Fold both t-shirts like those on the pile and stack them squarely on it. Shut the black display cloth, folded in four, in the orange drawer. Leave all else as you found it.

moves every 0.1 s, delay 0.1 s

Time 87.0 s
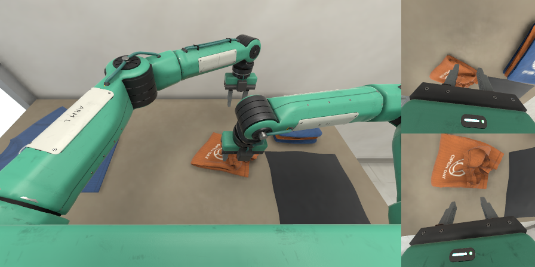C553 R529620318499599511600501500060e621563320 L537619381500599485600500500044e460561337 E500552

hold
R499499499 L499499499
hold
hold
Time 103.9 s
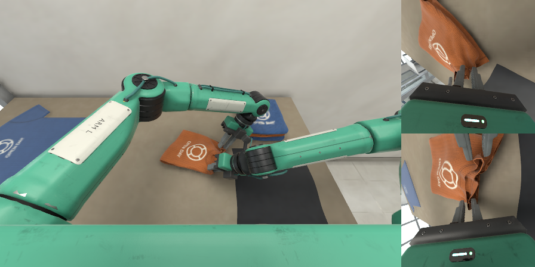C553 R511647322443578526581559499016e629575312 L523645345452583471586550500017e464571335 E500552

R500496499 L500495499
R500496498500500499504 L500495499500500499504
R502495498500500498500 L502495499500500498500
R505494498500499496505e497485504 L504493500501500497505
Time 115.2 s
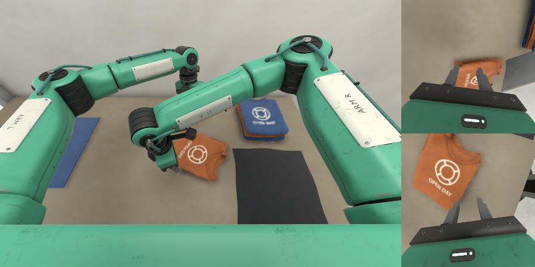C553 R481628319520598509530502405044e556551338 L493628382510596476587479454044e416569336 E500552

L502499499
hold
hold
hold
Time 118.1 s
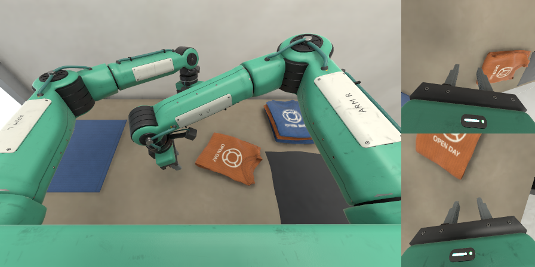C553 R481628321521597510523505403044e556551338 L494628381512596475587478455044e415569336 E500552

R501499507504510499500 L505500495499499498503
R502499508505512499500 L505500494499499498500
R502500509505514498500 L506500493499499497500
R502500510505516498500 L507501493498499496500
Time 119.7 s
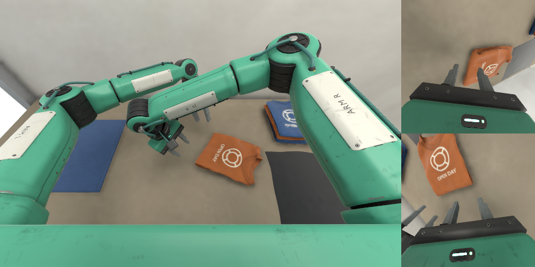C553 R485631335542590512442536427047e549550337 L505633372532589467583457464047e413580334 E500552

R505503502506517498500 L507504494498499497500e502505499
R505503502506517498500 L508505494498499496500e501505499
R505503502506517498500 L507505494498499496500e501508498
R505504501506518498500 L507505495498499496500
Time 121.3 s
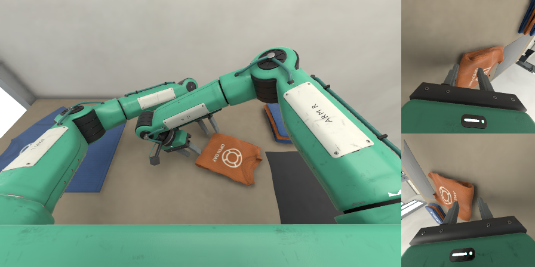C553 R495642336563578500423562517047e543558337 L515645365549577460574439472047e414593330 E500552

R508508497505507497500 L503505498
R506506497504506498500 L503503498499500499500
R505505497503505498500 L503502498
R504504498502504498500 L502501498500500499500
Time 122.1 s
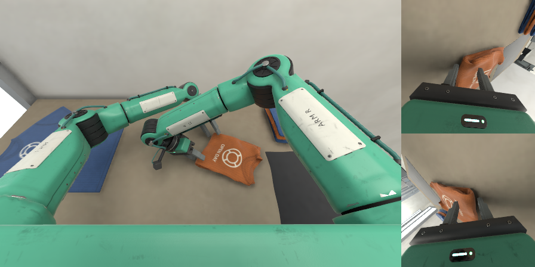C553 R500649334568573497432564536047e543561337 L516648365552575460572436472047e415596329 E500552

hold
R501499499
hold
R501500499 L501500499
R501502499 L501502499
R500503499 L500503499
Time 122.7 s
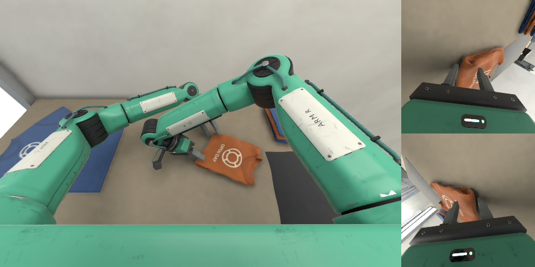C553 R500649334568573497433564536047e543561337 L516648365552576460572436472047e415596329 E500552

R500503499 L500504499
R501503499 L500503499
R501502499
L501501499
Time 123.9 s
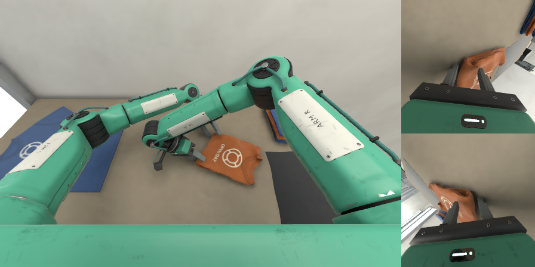C553 R501650334568574497432564537047e543562337 L517650365552576460572436472049e416597329 E500552

R508500496 L507500495
R507501496 L507500496
R506500496 L506500496
R505500497 L505500497
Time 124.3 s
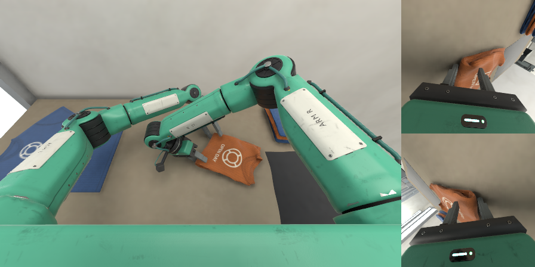C553 R502650333568574497432564537047e545562337 L519650364551576460572436472049e417597329 E500552

hold
R503500499
hold
hold
R501500499500500499496 L501500499500500499495
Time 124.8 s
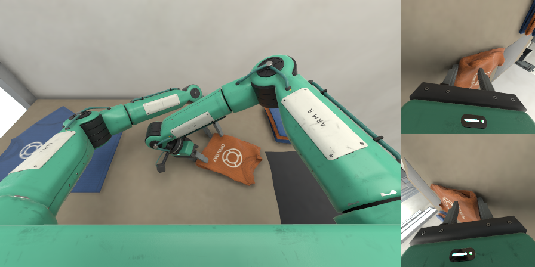C553 R503650333568573497432564536047e545562337 L519650363551576460572436472049e417598329 E500552

R501501500500500499492 L500500499500500499491
R500501500 L499501499
R499500500500500500494 L499500500500500500493
R498500500 L498500500
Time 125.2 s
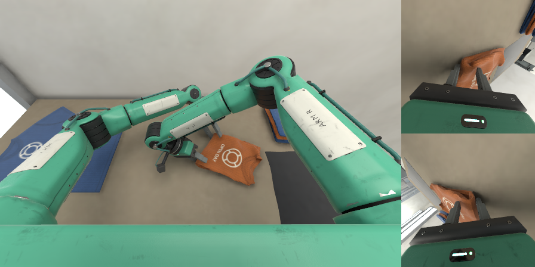C553 R503651333568573497433565536033e544562337 L519650363552575460572436472034e417598329 E500552

R499501500500500500496 L498501500500500500497
R499501500 L498501500
R499501500500500500496 L498501500500500500494
R499501500
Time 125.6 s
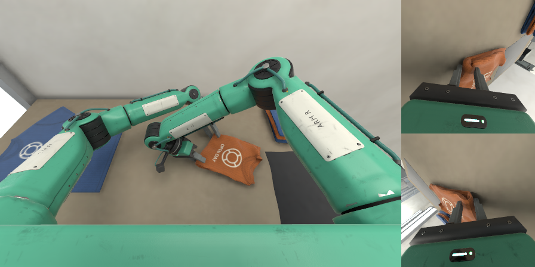C553 R502651333568573497433565536025e544563337 L518651363552575460571436472025e416598329 E500552

R499501500500500501496 L498501500500500500496
R498501500 L498501500
R499500500500500500495 L498501500500500500496
R499500500 L499501499
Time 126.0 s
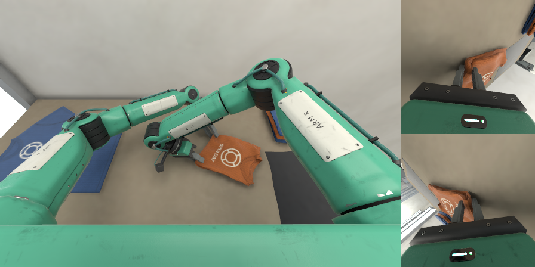C553 R501652334568573496432564536021e543563337 L517652364552575460571436472021e416599328 E500552

R499501500500500500492 L499501499500500500492
R498501501501500500492 L498501500500500500492
R498501501501500500495 L497501500
R498501500500500500495
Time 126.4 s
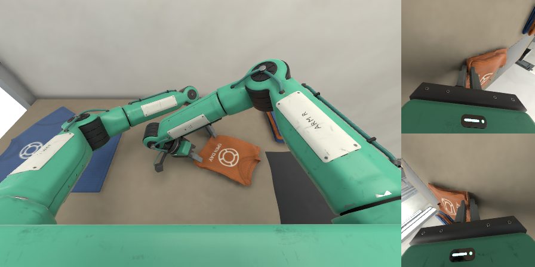C553 R501653334568573497433565536009e542564337 L516652364552575459571436473009e415599328 E500552

L500500499
hold
hold
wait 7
R501497499 L501496499
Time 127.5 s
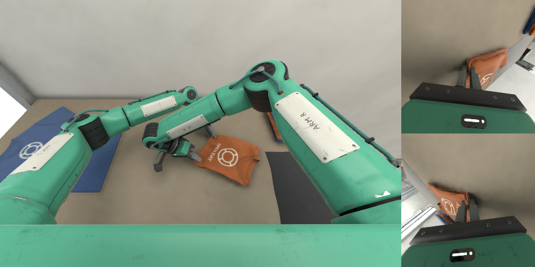C553 R500653334569573497433565536008e541564337 L516653364552575459571435473009e415599328 E500552

R501493499500500501500 L501493499500500501500
R501491499 L501491499
R501490499501500501500 L501490499
R501487499 L501487499501500501500
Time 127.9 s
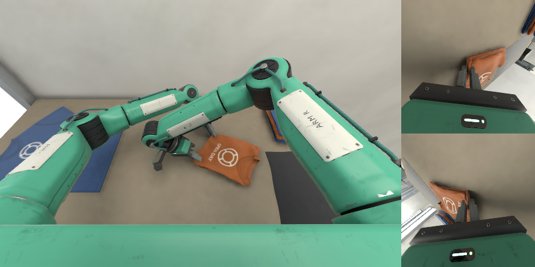C553 R500650334568573497432564536008e542563337 L516650364552575459572436473009e415598328 E500552

R501484499 L501484499
R501481498500500501500 L501481498
R502479498 L501479498500500501500e500488505
R502476498501500501500 L502475498e500485506
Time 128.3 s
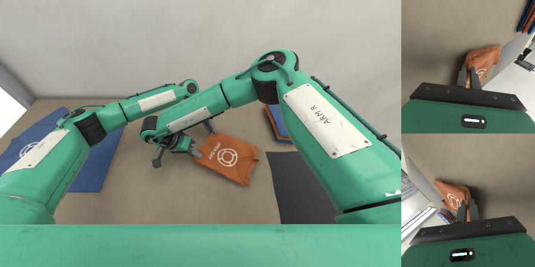C553 R500644334567574497431563537008e544559337 L516644364551576460572437472009e414596329 E500552

R503473498501500501500e504474499 L503472498501500501500
R503471497501500502500e502465497 L503471498501500502500
R503470497501499502500 L503471497501500502500
R504470497501499502500 L504471497501499503500
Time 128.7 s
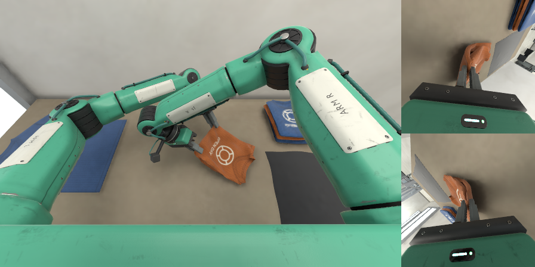C553 R501632333565576499430561537008e546547337 L517632364549578461574439471009e413589331 E500552

R506471497501498503500e510471496 L505471496501499503500
R507471496501498503500e508463493 L507470496501499503500
R508471495501498503500e510468493 L507471496501498503500
R508471494501498503500 L506471496501498503500
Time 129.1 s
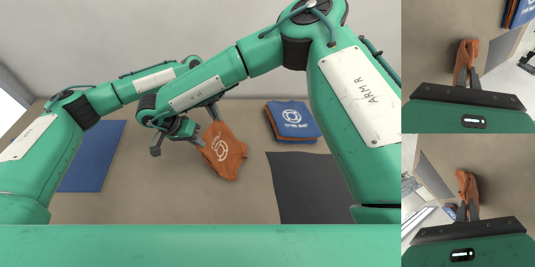C553 R503621332562578502426557536008e550534335 L519621362547580463577442472009e414582333 E500552

R509471495501498503500 L505471497501498504500
R509471496502497503500 L505471497501498504500
R509471496502496503500 L503471498501497503500e503478504
R508470496501493502500 L499470500501494503500e498479502
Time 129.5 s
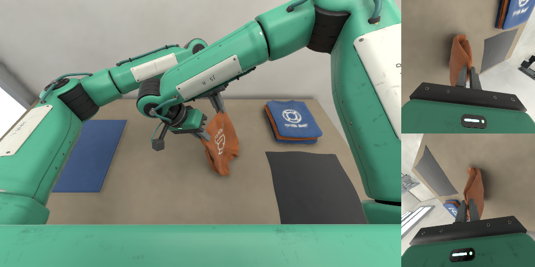C553 R507609331558581506422553534008e557524332 L521609361544583466581447474009e416575335 E500552

R508469497500489502500 L496468502501490503500e495479501
R508469498500487503500 L494468502500488503500
R508470499501487503500e518476487 L493469503500489502500
R505480499501492501500e509480489 L495481501500493501500
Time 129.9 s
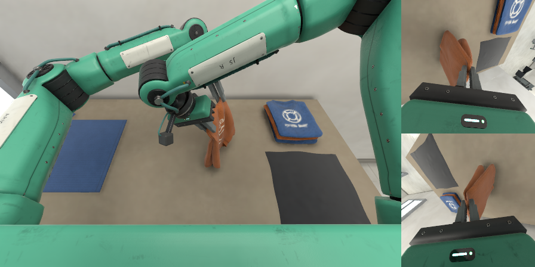C553 R510596330553584515416549522008e565516329 L519596363545585472586450485009e414565336 E500552

L498492499
hold
hold
hold
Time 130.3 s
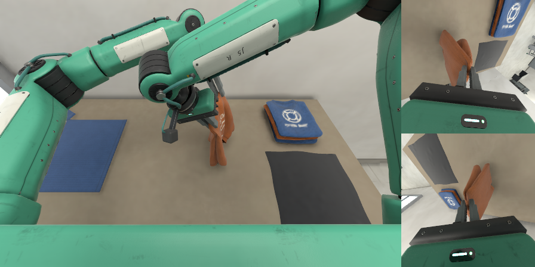C553 R511593330552583518415549518008e567510326 L518592363545585474586451489009e412563336 E500552

hold
L500499498
R500499498500499501500
hold
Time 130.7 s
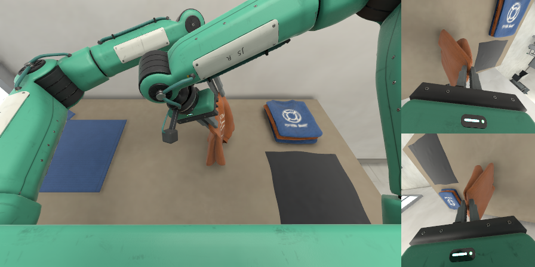C553 R511593330552583518415549518008e567510326 L518592363545585474586451489009e412563336 E500552

L500499498
hold
hold
hold
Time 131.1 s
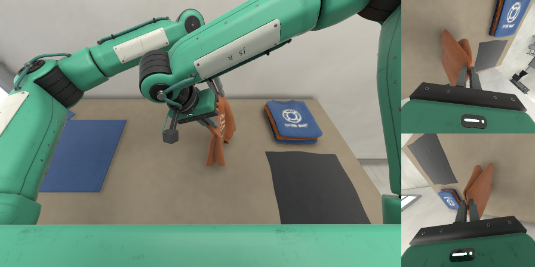C553 R511593330551584519414548518008e567510326 L518592363545585474586451489009e411563336 E500552

hold
hold
hold
hold
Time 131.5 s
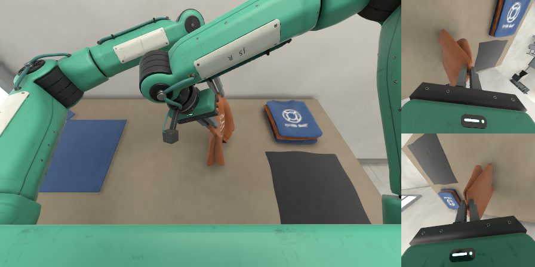C553 R511593330551584519414548518008e567510326 L518592363545585474586451489009e411563336 E500552

hold
hold
hold
hold
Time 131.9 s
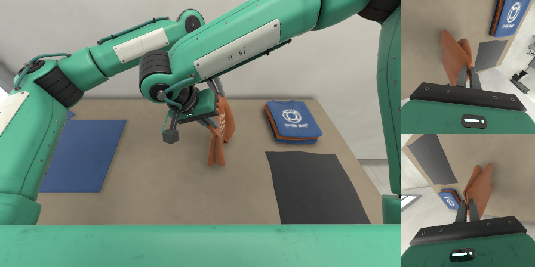C553 R511593330551584519414548518008e567510326 L518592363545585474586451489009e411563336 E500552

hold
hold
hold
hold
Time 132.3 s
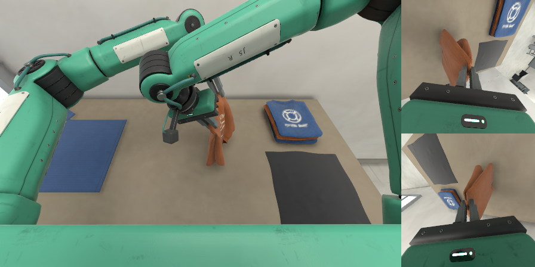C553 R511593330551584519414548518008e567510326 L518592363545585474586451489009e411563336 E500552

R503489499500495500500 L496489501501495502500
R506479499501490501500 L492480503501489503500
R508478499501487501500 L491478503501487502500
R508482500501486501500 L492483502501487501500
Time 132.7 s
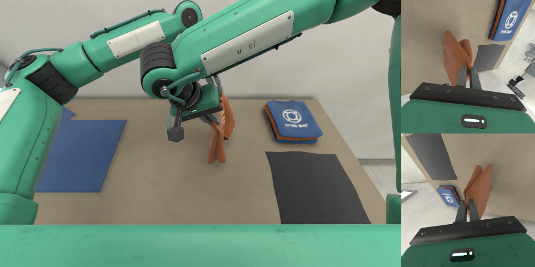C553 R512589330549584522413548512008e570508324 L516588363545586478588453495009e410560335 E500552

R507486503500486500500 L492486503500487501500
R507487505500486500500 L491488504500487500500e489490496
R508489505500487500500 L491489503500488500500e488489495
R508489504500486500500 L491489502500488500500
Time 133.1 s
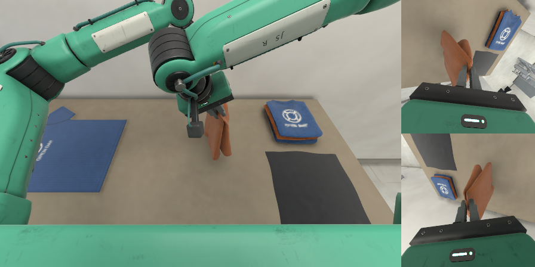C553 R515582332542584533412547492008e578505321 L512582366548587488588454513009e405555333 E500552

R507490505500486500500 L491490502500487500500
R507491506500486500500 L491490502500487500500
R506492507500486500500 L491492502500487500500
R506493506500486500500 L491493502500487500500
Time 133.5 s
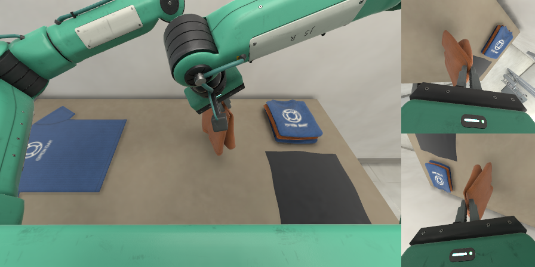C553 R518578335535584541415547475008e586505319 L508578367549587497584454529009e399551331 E500552

R507493506500486500500e520501495 L491494501501487500500
R506494506501486500500 L492494500501488500500
R506495508501486500500 L492494500500487500500
R506496509501486499500 L492495500500487500500
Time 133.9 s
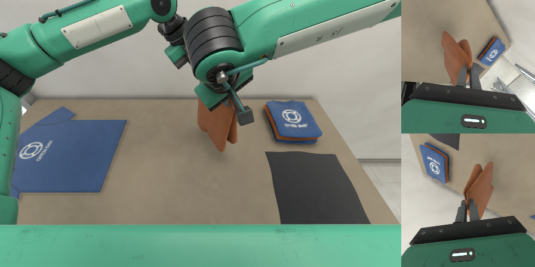C553 R520576337527584547421547461008e594505317 L505576368549587506578453542008e395549329 E500552

R506495509500487499500 L492496501501487499500
R506495510500486499500 L491496500501487499500
R505496510501486500500 L492496499501487500500
R505496511501486500500 L493495499501487500500
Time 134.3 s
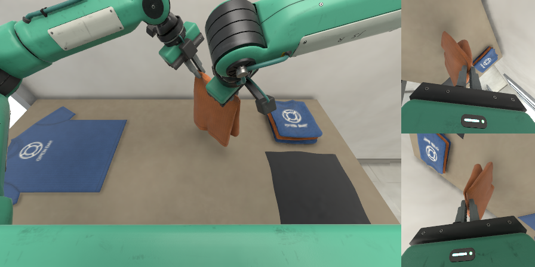C553 R523575342517584552433549444008e603508315 L501575368548586517566452557008e390547326 E500552

R506496511501486499500 L493496500501487499500e494492495
R505496512501486499500 L493496500500488499500
R504497512501486500500 L494497499500488500500
R504497512501486500500 L496497499501487500500
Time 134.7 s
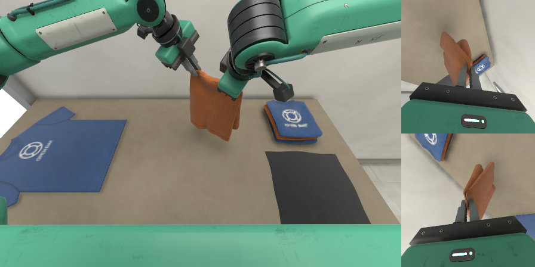C552 R525573348507583555446550432008e611512313 L498573369545586526554451568008e387544324 E500552

R504497511501486500500e517509493 L497497499501486500500
R503497511501487500500 L497498499501487500500
R503497512501487500500 L497498499501487500500
R502498512501486499500 L497498499501486500500
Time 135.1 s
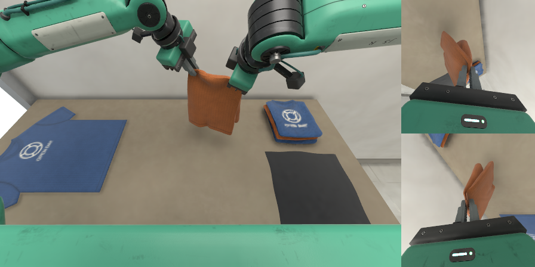C552 R526573353496582557460550424007e619516310 L497573369539585535540450577008e387541324 E500552

R502498513501486499500 L498497498501486500500
R503498512501486500500 L498498498501487500500
R502498512501486500500 L498498497501487500500
R502497512501487500500 L498498497501487500500
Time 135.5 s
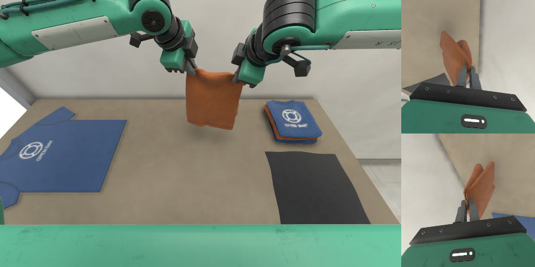C553 R527572358487582556474551418007e625521307 L496572369532585542526449582008e388538324 E500552

R501498511501489500500 L498498497501488500500e506491501
R501498510501490500500 L498498498501489500500
R500498508501491500500 L498498497501491500500
R501498507501492500500 L498499497501493500495
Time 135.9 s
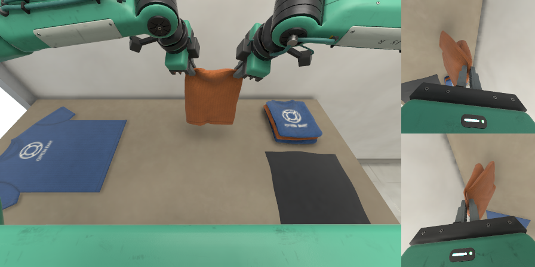C553 R528572364476581553490553415007e629525306 L495572368524584549510448585008e391534324 E500552

R500499506501494500500 L499499498500494500500
R500499504500495500500 L499499498500495500500
R500499503500496500500 L499499498500496500500
R500499502500496500500e500499499 L499499498501497499500
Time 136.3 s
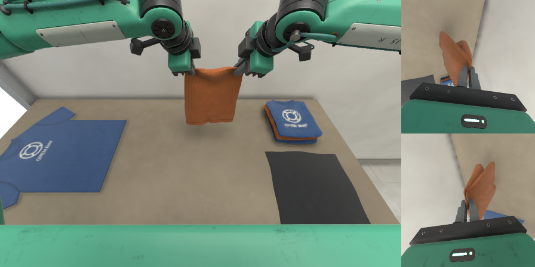C553 R528572366472581552496553415007e630528305 L495572368520584551503448585006e392533324 E500552

R499499501e499498500
Re499500501 L499499499500499500500
L499499499
hold
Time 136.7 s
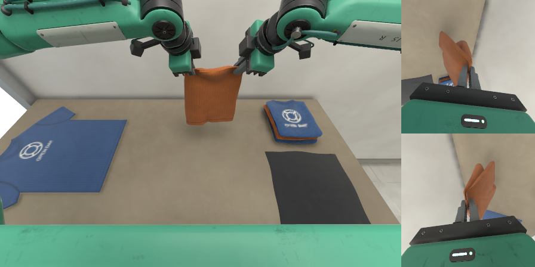C552 R528572367470581551499553415007e631527305 L495572367519584552500447585006e393533324 E500552

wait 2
L498499499
R498499499
L498499499
hold
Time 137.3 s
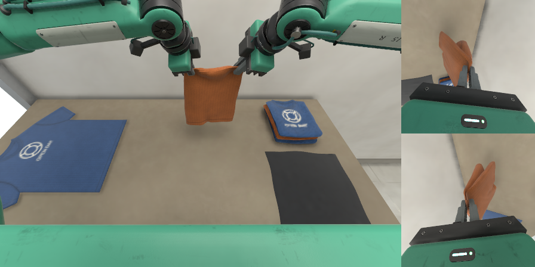C553 R528572367470581551499553415007e630527305 L494572368519584551500448585006e392533324 E500552

hold
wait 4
B500498500
B500491500
B499481500
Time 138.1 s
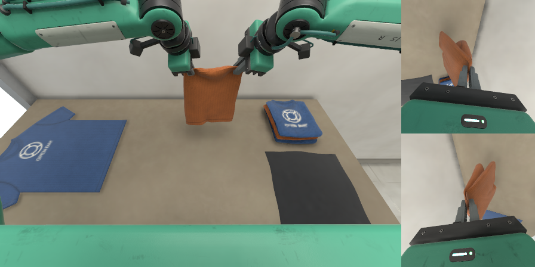C553 R528572367471581551499553415007e630527305 L494572368519584551500448585006e392533324 E500552

B498470500
B498460500
B498451500
B497444500
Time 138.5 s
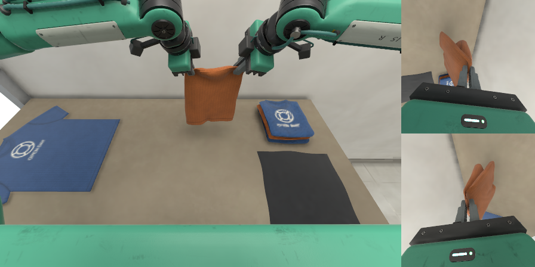C553 R528572367471581551499553415007e632527305 L494572367519584551500448585006e393533324 E500552

B497438500
B497433500
B497431500
B497430500
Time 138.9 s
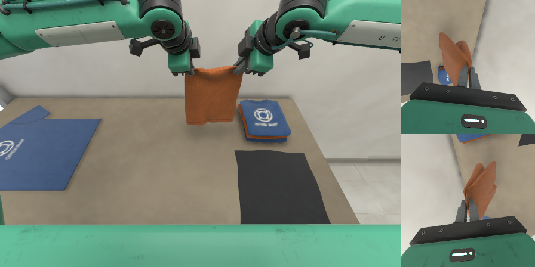C552 R528572367471581551499553415007e631527305 L494572368519584551500448585006e393533324 E500552

B497430500
B496431499
B497436499
B497441500
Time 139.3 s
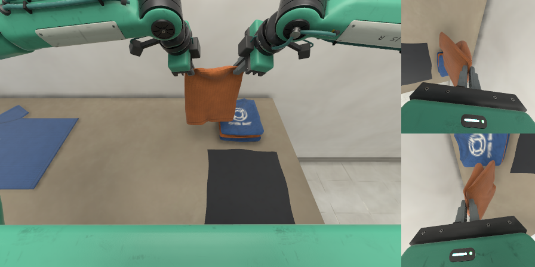C553 R528572367470581551499553415007e630527305 L494572368518584551500448585006e392533324 E500552

B498448500
B498457500
B498466500
B498476500
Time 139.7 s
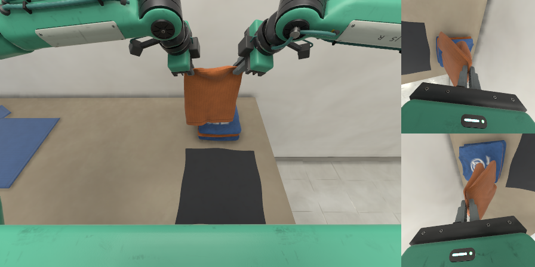C552 R527572367470581551499553415007e629527306 L494572368518584551500448585006e391533324 E500552

B499486500
hold
hold
hold
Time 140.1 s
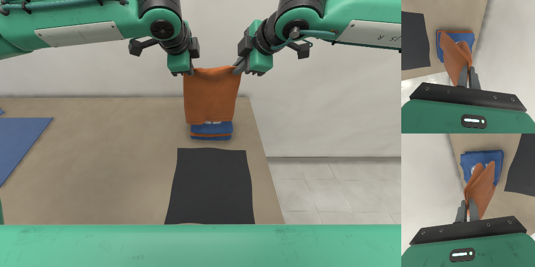C552 R527572367470581551499553415007e629527306 L493572368518584551500448585006e391533324 E500552

hold
hold
hold
hold
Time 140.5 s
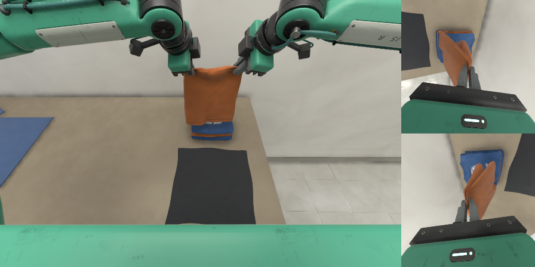C553 R528572367470581551499553415007e630527305 L494572368519584551500448585006e392533324 E500552

hold
hold
hold
hold
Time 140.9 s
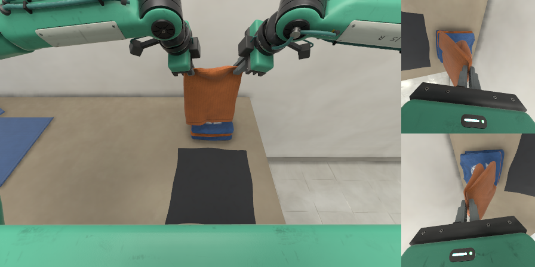C553 R528572367470581551499553415007e630527305 L494572368519584551500448585006e392533324 E500552

hold
hold
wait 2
R500499502 L500499502
R500499505 L500499505
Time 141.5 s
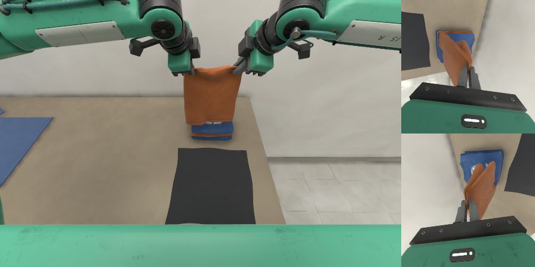C553 R528572367470581551499553415007e630527305 L494572368519584551500448585006e392533324 E500552

R500499507 L500499507
R500499508 L501499508
R501499511 L501499510
R501499513 L501499513
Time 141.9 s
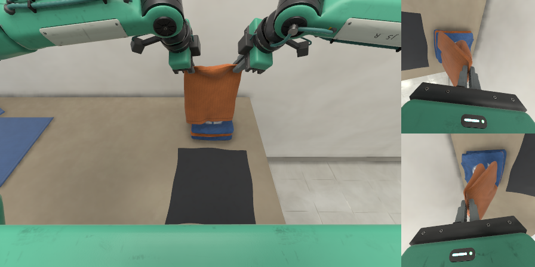C553 R528572370470581550499553415007e630528306 L494572370519584551500448585006e393533325 E500552

R501499517 L501500517
R501500520 L501500520
R502500523499500500500 L501500523499500499500
R502500525 L502499525
